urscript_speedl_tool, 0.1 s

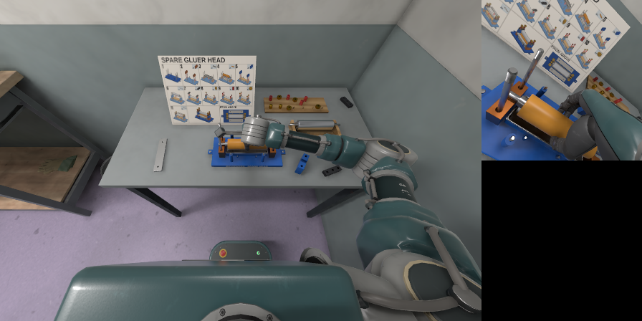R 24 539 397, 0 100 0, 1 0 100, 38, tips 14 21 124, 23 73 126, 5 73 125, -10 43 56, -22 42 50. Base. Head 0 60. Camera 606, 0 86 50, 100 0 0

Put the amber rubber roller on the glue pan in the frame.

speedl(in_tool([0.001, -0.001, 0.017, 0.00, 0.00, 0.00]), a=5)
rq_move(195)
set_thumb([0.000, 0.000, 0.000])
set_index([0.000, 0.000, 0.000])
set_middle([0.000, 0.000, 0.000])
set_ring([0.000, 0.000, 0.000])
set_little([0.000, 0.000, 0.000])
set_base([0.000, 0.000, 0.00])
set_head([0.00, 0.00])
